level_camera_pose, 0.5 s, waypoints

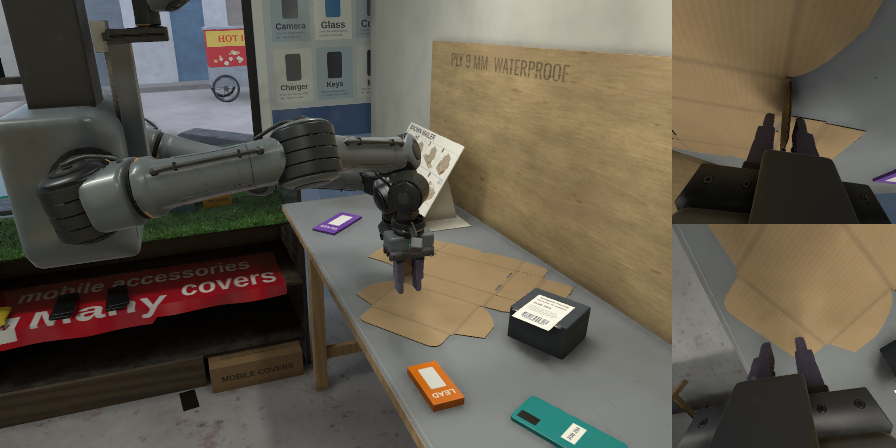R 138 535 968, 1 100 0, 97 -1 22, 29. L 165 586 1199, 23 93 29, -79 0 61, 25. Base. Camera 637, -1 37 93, 100 3 0
R534634492501600500597499522029 L541646550523593529421500561025 B500500500

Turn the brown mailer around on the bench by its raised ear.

R521626470500600500599500513000 L538646551523593529421500561000
